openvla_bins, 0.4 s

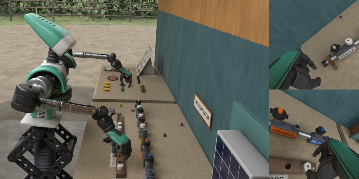R -60 303 1451, -5 96 29, 94 14 -32, 23, tips 14 20 124, 15 73 125, 6 43 74, -10 40 66, -22 39 59. L -60 -26 2242, -4 96 28, -100 -2 -6, 12, tips 15 -28 125, 15 -66 126, 7 -44 74, -10 -40 66, -22 -39 60. Base. Camera 1632, 4 -96 -28

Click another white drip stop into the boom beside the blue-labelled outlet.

123 136 126 128 125 127 62 128 128 128 128 128 128 128 128 128 128 128 128 128 128 128 128 128 128 128 128 128 34 128 128 128 128 128 128 128 128 128 128 128 128 128 128 128 128 128 128
